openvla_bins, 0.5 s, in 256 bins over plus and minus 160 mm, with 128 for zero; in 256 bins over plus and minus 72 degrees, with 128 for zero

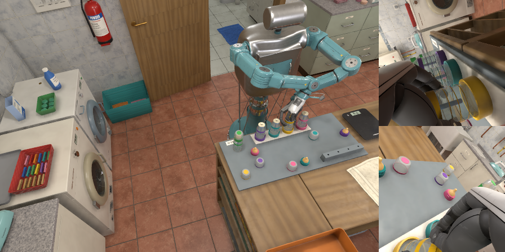R 591 -39 1361, 9 65 76, -78 51 -35, 0, tips 21 44 118, 18 52 125, 4 54 124. L 596 -14 1408, 10 97 -21, 99 -11 -3, 38, tips 17 -19 124, 21 -74 125, 4 -69 124. Base. Camera 2063, -9 -64 -76

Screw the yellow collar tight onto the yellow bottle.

128 128 128 129 129 127 162 124 86 136 130 160 133 128 155 131 128 128 128 128 128 128 61 128 128 128 128 128 128 128 128 128 128 128 128
